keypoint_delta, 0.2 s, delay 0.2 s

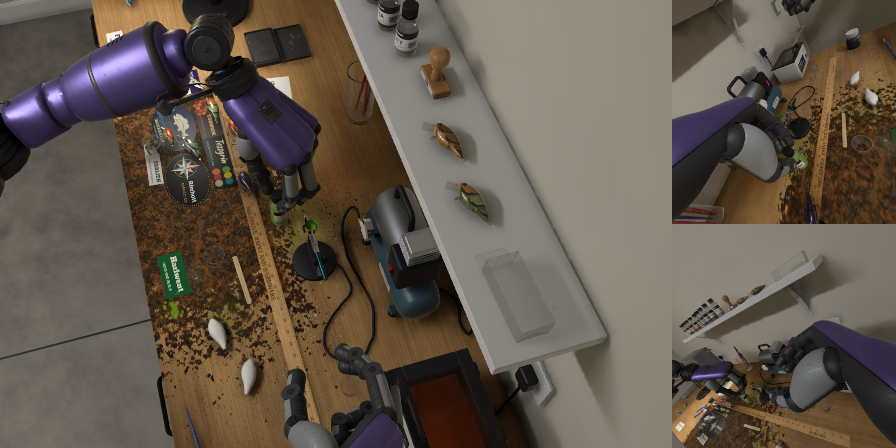R -4 1076 376, -32 42 85, 93 -1 36, 50, tips 26 43 218, 42 120 220, 11 121 220, -17 71 116, -37 68 105. L -102 1267 823, 0 100 -6, -82 3 57, 24, tips 25 -57 217, 42 -108 220, 10 -107 219, -17 -75 98, -39 -73 89. Camera 1366, 1 86 51, 100 -1 0

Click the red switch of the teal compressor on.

R500500500504500502496500498t500500500i500500500m500499500r500500500l500500499 L500485499497500503504500498t500501500i499500500m501499500r500503510l501503511
